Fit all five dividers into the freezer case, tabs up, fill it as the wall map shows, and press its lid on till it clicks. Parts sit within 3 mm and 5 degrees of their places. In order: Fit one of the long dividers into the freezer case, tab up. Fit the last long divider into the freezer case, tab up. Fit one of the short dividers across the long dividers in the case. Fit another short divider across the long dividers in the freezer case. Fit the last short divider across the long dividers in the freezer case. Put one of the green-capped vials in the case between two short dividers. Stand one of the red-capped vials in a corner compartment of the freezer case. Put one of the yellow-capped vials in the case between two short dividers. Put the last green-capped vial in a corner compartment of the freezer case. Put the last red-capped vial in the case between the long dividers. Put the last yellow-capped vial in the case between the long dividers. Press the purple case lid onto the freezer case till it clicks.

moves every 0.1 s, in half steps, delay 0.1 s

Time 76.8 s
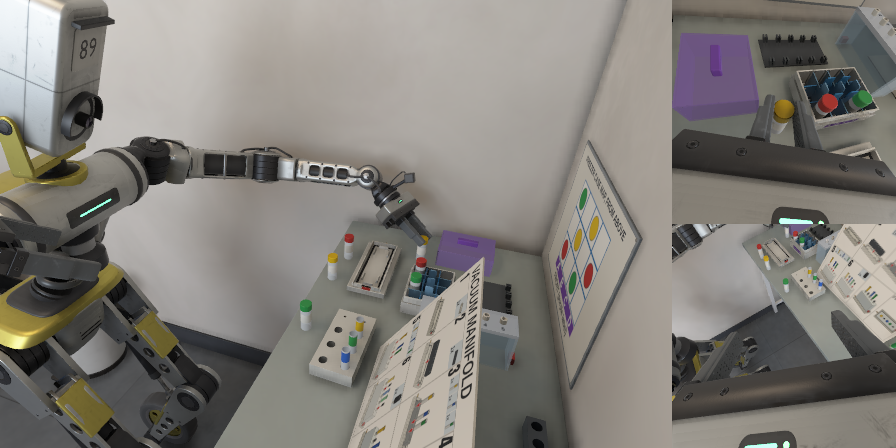C531 R424576356557560557574493433110e357603307 L562644474565553445435500424023e457618522

L489416447500482500500
L486428433500476500500
L484444420499472501500
L482458413499470501500
L479476410500472500500
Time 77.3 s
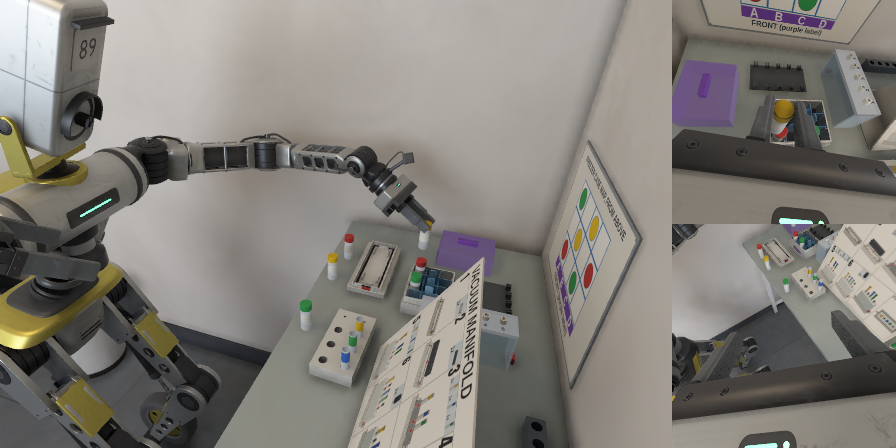C531 R424576356557560557574493433110e357603307 L558625457574553459451500413023e459609522

L479494413499474499500
L484518440499482499500e518504460
L493532469500490500500
L498524493
L500512497
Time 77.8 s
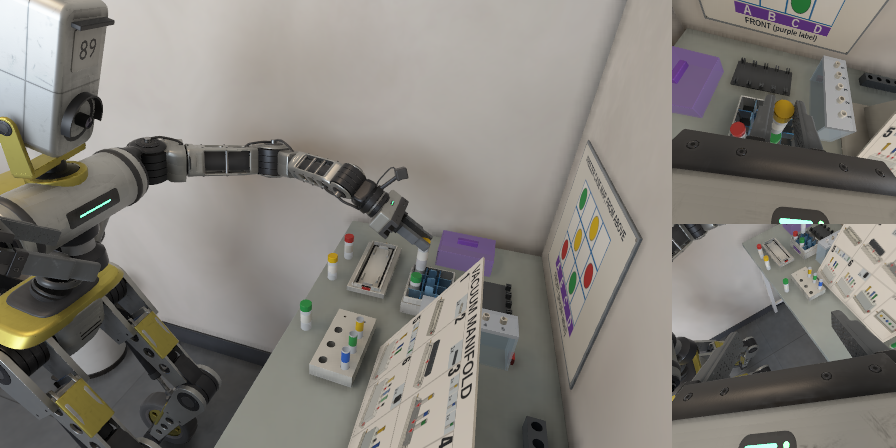C531 R424576356557560557574493433110e357603307 L554627441580553472466500406023e464609511

hold
hold
L524504492
L550508483
L564514477
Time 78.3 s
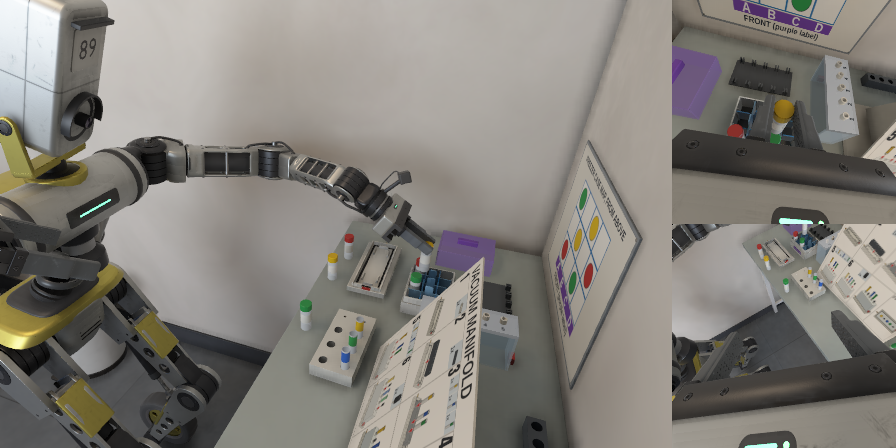C531 R424576356557560557574493433110e357603307 L557628440580553472466500406023e464609509

L563520479
L542530487
L518538495
L503542500
L499542501499500501500
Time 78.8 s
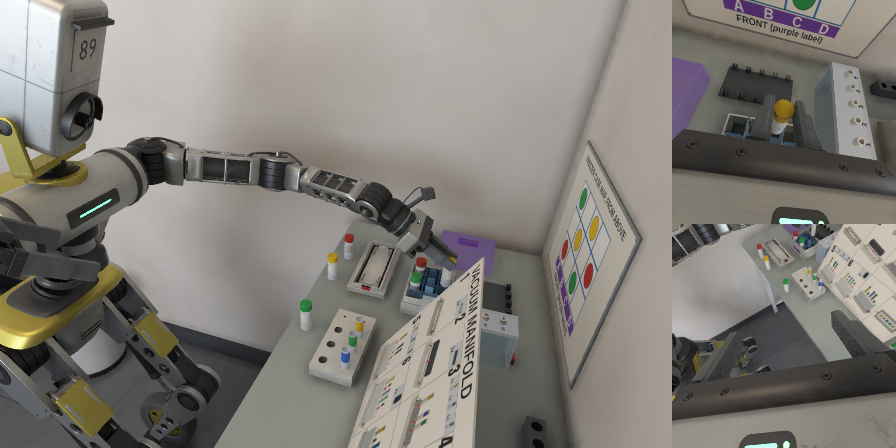C531 R424576356557560557574493433110e357603307 L568636436580553472466500406023e467611496

L500544500
L500544500
L499546499
L500540500
L500526500
